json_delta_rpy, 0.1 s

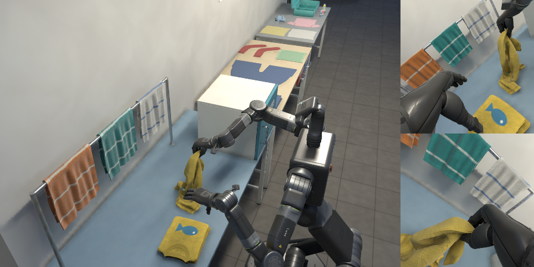R 583 55 261, 33 1 -94, 94 -3 33, 3, tips 15 36 125, 22 53 126, 4 53 128, -12 47 122, -28 49 109. L 419 382 280, 33 -14 -93, -89 27 -36, 96, tips 15 12 123, 21 -106 124, 4 -106 125, -13 -107 122, -28 -104 102. Base. Camera -47 1368 1439, 34 -74 -58, -91 -41 -2

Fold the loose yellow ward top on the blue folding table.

{"right": {"position": {"x": 0.0, "y": -1.4, "z": 15.4}, "rotation": {"roll": -0.1, "pitch": -2.0, "yaw": 0.7}, "grip": 0.00}, "left": {"position": {"x": 1.9, "y": -4.4, "z": -1.5}, "rotation": {"roll": -0.7, "pitch": -1.6, "yaw": -1.1}}}
